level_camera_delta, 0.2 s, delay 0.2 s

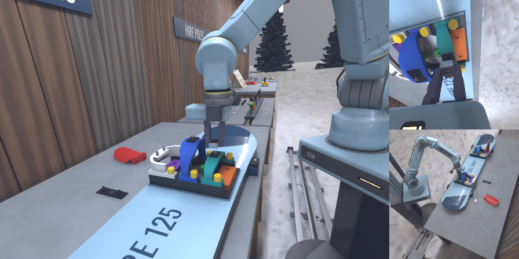R 48 170 443, -1 100 0, 92 1 -39, 21. Base. Camera 325, -2 30 95, 100 7 0

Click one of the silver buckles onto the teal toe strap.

R498512500500500500491 B500500500
